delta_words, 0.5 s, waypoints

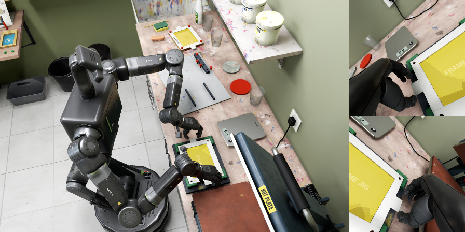R 96 1318 641, 4 99 -10, 97 -2 25, 38, tips 15 20 124, 21 74 125, 4 74 126, -12 74 122, -28 76 109. L 31 1320 893, 2 100 1, -97 2 -24, 39, tips 15 -19 125, 24 -73 126, 6 -74 125, -10 -40 66, -21 -39 59. Base. Camera 1383, -4 79 61, 100 5 0

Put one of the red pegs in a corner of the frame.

R up 34t500500500i500500500m500500500r500500500l500500500 L right 2 up 19 away 5 close 15t500491499i499507499m500506500r500500500l501500500 B500500500
